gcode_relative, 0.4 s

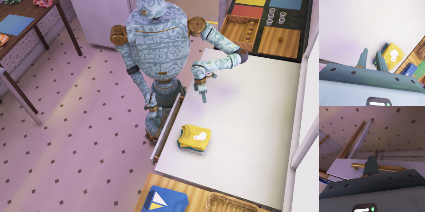R 427 -52 714, 53 20 -83, -78 50 -38, 0. L 428 245 963, 34 13 -93, 94 -1 34, 24. Base. Camera 1469 108 2279, -61 -8 -79, 2 99 -11

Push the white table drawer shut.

T1 G91 G1 X11.0 Y28.0 Z-0.2 A1.6 B-1.4 C-0.5 S0.0
